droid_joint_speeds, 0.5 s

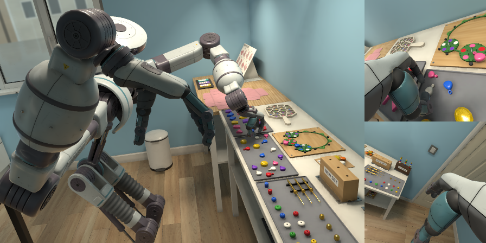R joints 16 82 65 98 87 -105 0, 475 -703 1300, 0 0 -100, 100 0 0, 119, tips 21 -14 152, 30 130 154, 6 130 155. L joints 135 33 -124 114 64 -88 136, 696 156 878, 0 0 -100, -61 -79 0, 14, tips 24 -34 133, 26 -82 135, 9 -54 92. Torso joints 413. Camera 611 -1231 1546, -19 91 -37, 98 15 -13

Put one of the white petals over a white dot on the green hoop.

[0.00, 0.00, 0.00, 0.00, 0.00, 0.00, 0.00, 0.00, 0.000, 0.000, 0.000, 0.000, 0.000, 0.000, 0.000, 0.000, 0.000, -0.06, -0.01, -0.01, -0.03, -0.06, 0.03, 0.01, 0.94, 0.000, -0.010, 0.000, 0.000, 0.010, 0.000, 0.000, 0.000, 0.000, 0.000]
